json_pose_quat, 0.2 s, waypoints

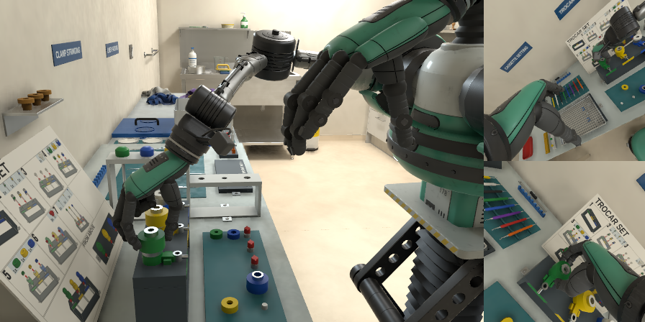R 551 75 162, 0 0 -100, 96 29 0, 33, tips 15 23 124, 24 71 125, 6 71 125, -10 43 56, -22 42 50. L 323 275 378, 0 0 -100, -100 0 0, 96, tips 15 12 123, 21 -106 124, 4 -106 125, -13 -107 122, -28 -104 102. Base. Camera 476 653 483, -11 -94 -32, -99 11 2
{"right": {"position": [0.551, 0.075, 0.162], "rotation": [0.000, 0.594, 0.804, 0.002], "gripper": 0.033, "thumb": [0.015, 0.023, 0.124], "index": [0.024, 0.071, 0.125], "middle": [0.006, 0.071, 0.125], "ring": [-0.010, 0.043, 0.056], "little": [-0.022, 0.042, 0.050]}, "left": {"position": [0.323, 0.275, 0.378], "rotation": [0.002, 0.708, -0.707, -0.001], "gripper": 0.096, "thumb": [0.015, 0.012, 0.123], "index": [0.021, -0.106, 0.124], "middle": [0.004, -0.106, 0.125], "ring": [-0.013, -0.107, 0.122], "little": [-0.028, -0.104, 0.102]}, "base": [0.000, 0.000, 0.000]}

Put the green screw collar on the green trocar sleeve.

{"right": {"position": [0.551, 0.077, 0.161], "rotation": [0.001, 0.768, 0.640, 0.002], "gripper": 0.018, "thumb": [0.018, 0.051, 0.115], "index": [0.021, 0.055, 0.121], "middle": [0.006, 0.059, 0.121], "ring": [-0.011, 0.043, 0.055], "little": [-0.022, 0.042, 0.051]}, "left": {"position": [0.324, 0.275, 0.378]}}
